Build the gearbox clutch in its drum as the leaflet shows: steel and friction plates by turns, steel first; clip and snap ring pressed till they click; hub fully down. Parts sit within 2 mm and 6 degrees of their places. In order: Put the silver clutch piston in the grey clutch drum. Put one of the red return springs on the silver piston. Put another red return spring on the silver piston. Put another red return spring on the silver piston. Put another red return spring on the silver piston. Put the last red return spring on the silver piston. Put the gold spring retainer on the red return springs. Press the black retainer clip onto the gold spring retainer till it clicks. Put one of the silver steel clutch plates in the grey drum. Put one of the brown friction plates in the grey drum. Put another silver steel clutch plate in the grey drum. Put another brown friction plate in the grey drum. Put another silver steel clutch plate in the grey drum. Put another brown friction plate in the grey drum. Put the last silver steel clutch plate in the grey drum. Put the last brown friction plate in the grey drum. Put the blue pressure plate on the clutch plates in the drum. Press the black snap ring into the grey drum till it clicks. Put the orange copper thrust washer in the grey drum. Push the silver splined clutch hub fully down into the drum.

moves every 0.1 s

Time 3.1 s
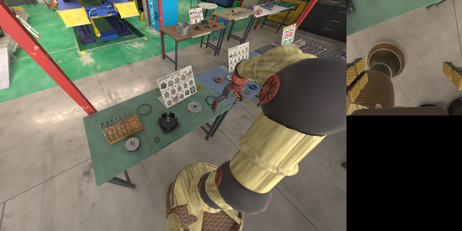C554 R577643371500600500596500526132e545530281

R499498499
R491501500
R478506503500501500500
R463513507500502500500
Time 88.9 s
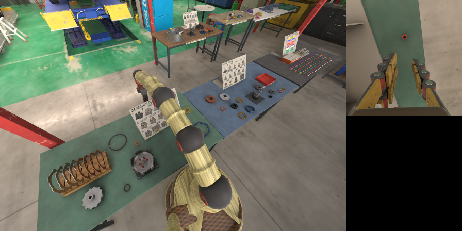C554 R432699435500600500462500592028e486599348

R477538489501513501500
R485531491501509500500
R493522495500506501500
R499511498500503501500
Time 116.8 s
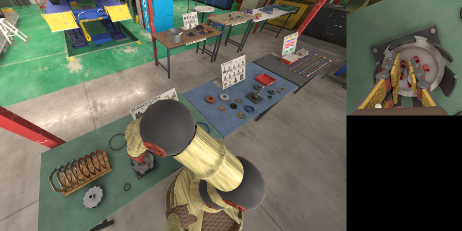C554 R448710302500600500403500474016e495550281

hold
hold
hold
R501485500500500500536
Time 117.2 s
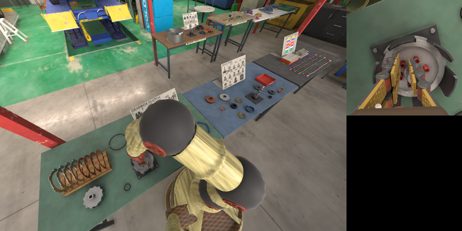C554 R449710302500600499403500474016e495550281

R503470502
R511459511500501501500
R522459522500503500500
R532472536500504500500
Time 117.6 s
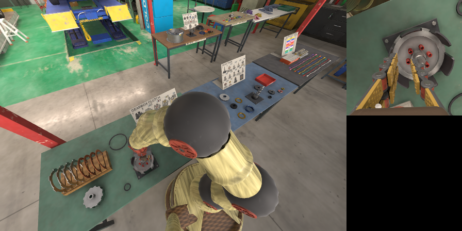C554 R454694309499600500403499476028e507542278

R539488545500504499500
R542499549500504499500
R542500550501505499500
R543499549501506499500
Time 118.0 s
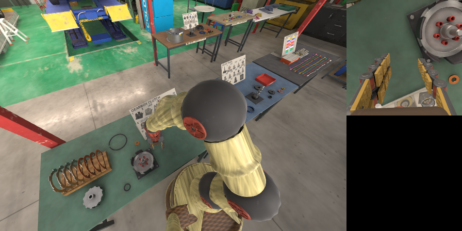C554 R471694330498600499402498483052e515541284

R544498548501506498500
R543499549501506498500
R541500550502506499500
R539499552502506499500
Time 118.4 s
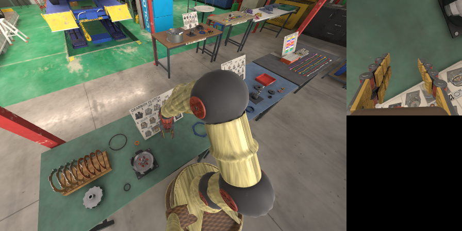C554 R488694351498600499400498492052e519542293

R539499553501506499500
R537499555501506499500
R535499555501507498500
R533499556501507498500
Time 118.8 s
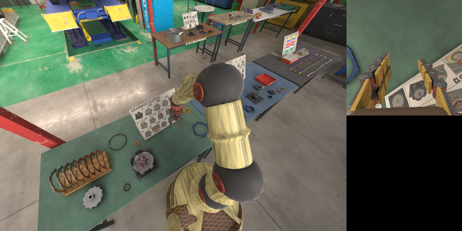C554 R502693373499600499400499501052e523546305

R531499557501506499500
R530500558502506499500
R529500559502506499500
R528499559501506499500
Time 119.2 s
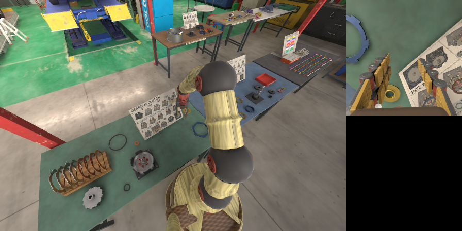C554 R514693398499600499400499509052e527553320

R527499560501506499500
R526499560501506499500
R525501559501506500500
R524509556502505500500
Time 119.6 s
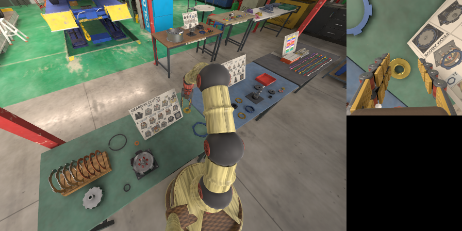C554 R525694423499600499402499518052e532563335

R522520551502505500500
R516535536501504499500
R510545521501504499500
R503543508502503500500
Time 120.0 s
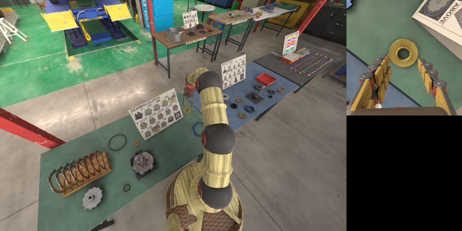C554 R531709436500600498403500524052e534580348

R500531501502502500500
R500516498
hold
hold
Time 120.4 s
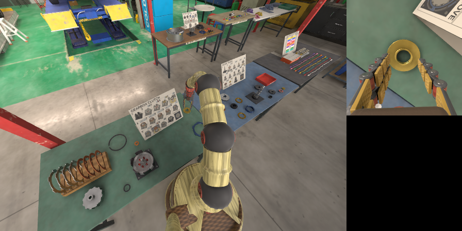C554 R531716437500600500403500525052e535585351

hold
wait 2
R498499499
hold
hold
